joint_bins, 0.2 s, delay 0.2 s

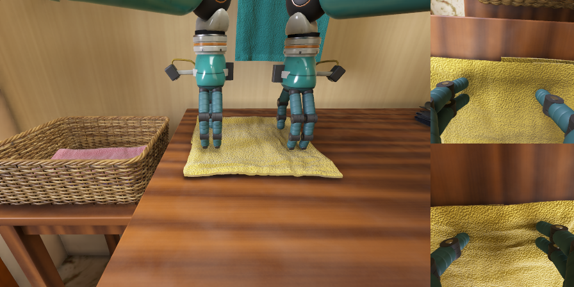R joints 95 49 -65 80 -99 90 51, 588 -156 808, 1 -1 -100, -100 0 -1, 88, tips 0 -53 146, 12 52 147, -12 52 147. L joints 105 30 -72 67 -97 87 59, 585 8 811, 2 -1 -100, 100 0 2, 87, tips 0 53 146, 12 -52 147, -12 -51 146. Torso joints 396. Base. Head 0 24. Camera 190 0 956, 91 0 -41, 0 -100 0

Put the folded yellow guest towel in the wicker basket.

128 128 128 128 128 128 128 174 128 129 128 128 126 128 128 127 128 128 128 128 127 128 128 128 177 128 128 128 128 128 128 128 128 128 128 128 128 128 128 128
